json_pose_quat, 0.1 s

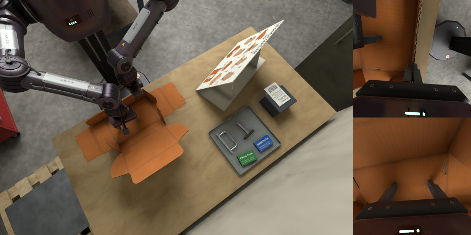R 548 -75 895, 0 0 -100, -9 -100 0, 84. L 453 38 926, -1 1 -100, -100 0 1, 3. Base. Camera 905 -22 1786, -26 18 -95, 55 84 1
{"right": {"position": [0.548, -0.075, 0.895], "rotation": [0.000, -0.999, 0.044, -0.001], "gripper": 0.084}, "left": {"position": [0.453, 0.038, 0.926], "rotation": [0.000, 0.708, -0.706, -0.005], "gripper": 0.003}, "base": [0.000, 0.000, 0.000]}

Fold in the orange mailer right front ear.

{"right": {"position": [0.547, -0.076, 0.888], "rotation": [0.001, -0.999, 0.043, 0.002]}, "left": {"position": [0.455, 0.037, 0.925], "rotation": [0.000, 0.711, -0.704, -0.003], "gripper": 0.000}}
